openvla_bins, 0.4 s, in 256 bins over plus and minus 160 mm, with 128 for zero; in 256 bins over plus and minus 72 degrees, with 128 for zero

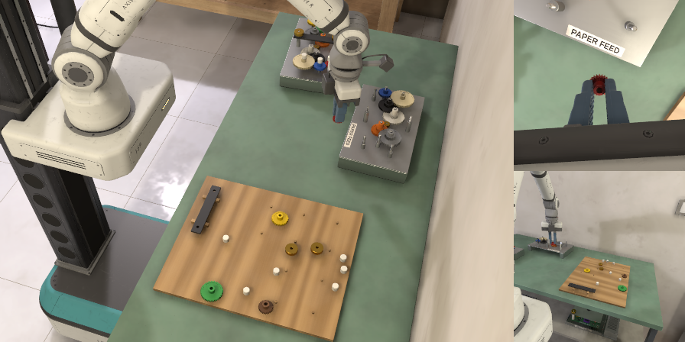R 189 -132 1329, 0 65 76, 15 75 -64, 12. Base. Camera 1893, 0 -65 -76

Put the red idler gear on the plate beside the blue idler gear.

176 80 162 128 128 128 0 128 128 128
